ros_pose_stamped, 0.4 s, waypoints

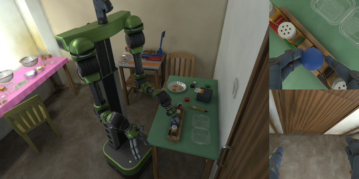R 524 -300 241, 69 -13 -72, 27 -87 41, 126, tips 0 -75 146, 12 74 147, -12 74 147. L 507 110 108, 13 36 -92, 88 -48 -6, 46, tips 0 32 145, 12 -31 147, -12 -31 147. Base. Camera 918 -687 1091, -57 56 -61, 76 64 -11
right_pose: {position: {x: 0.5243, y: -0.2998, z: 0.2411}, orientation: {x: 0.903, y: 0.207, z: 0.345, w: 0.149}}
right_gripper: {position: 0.1261}
right_thumb: {thumb_x: 0.0000, thumb_y: -0.0748, thumb_z: 0.1456}
right_index: {index_x: 0.0115, index_y: 0.0737, index_z: 0.1467}
right_middle: {middle_x: -0.0115, middle_y: 0.0737, middle_z: 0.1467}
left_pose: {position: {x: 0.5068, y: 0.1101, z: 0.1077}, orientation: {x: -0.846, y: -0.496, z: -0.149, w: 0.125}}
left_gripper: {position: 0.0455}
left_thumb: {thumb_x: 0.0000, thumb_y: 0.0316, thumb_z: 0.1451}
left_index: {index_x: 0.0115, index_y: -0.0309, index_z: 0.1470}
left_middle: {middle_x: -0.0115, middle_y: -0.0311, middle_z: 0.1467}
base: {forward: 0.0000, left: 0.0000, turn_left: 0.000}

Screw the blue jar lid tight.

right_pose: {position: {x: 0.5244, y: -0.2999, z: 0.2411}, orientation: {x: 0.903, y: 0.207, z: 0.345, w: 0.149}}
right_index: {index_x: 0.0115, index_y: 0.0736, index_z: 0.1468}
right_middle: {middle_x: -0.0115, middle_y: 0.0736, middle_z: 0.1468}
left_pose: {position: {x: 0.5056, y: 0.1112, z: 0.1075}, orientation: {x: -0.884, y: -0.426, z: -0.158, w: 0.113}}
left_gripper: {position: 0.0239}
left_thumb: {thumb_x: 0.0000, thumb_y: 0.0248, thumb_z: 0.1455}
left_index: {index_x: 0.0115, index_y: -0.0267, index_z: 0.1466}
left_middle: {middle_x: -0.0115, middle_y: -0.0248, middle_z: 0.1467}
